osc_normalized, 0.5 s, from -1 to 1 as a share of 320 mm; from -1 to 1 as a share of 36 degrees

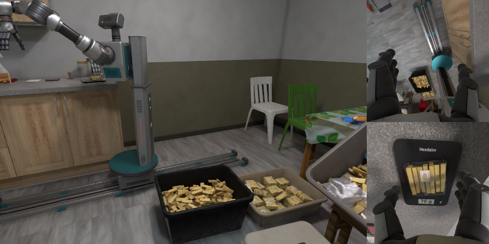R 392 -288 995, 0 0 -100, -64 77 0, 121, tips 0 -70 145, 23 69 147, 0 69 147, -23 69 147. L 591 339 1214, 0 0 -100, 0 -100 0, 126, tips 0 76 145, 23 -74 147, 0 -74 147, -23 -74 147. Base. Camera -562 1682 1205, 6 -94 -33, -100 -6 0

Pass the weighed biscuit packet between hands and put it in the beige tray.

[0.009, -0.002, -0.093, 0.000, 0.000, 0.000, -0.74, 0.000, 0.019, 0.001, 0.000, -0.018, 0.000, 0.000, -0.021, 0.000, 0.000, -0.021, 0.000, 0.000, 0.000, 0.000, 0.000, 0.000, 0.000, -1.00, 0.000, 0.000, 0.000, 0.000, 0.000, 0.000, 0.000, 0.000, 0.000, 0.000, 0.000, 0.000, 0.000, 0.000, 0.000]
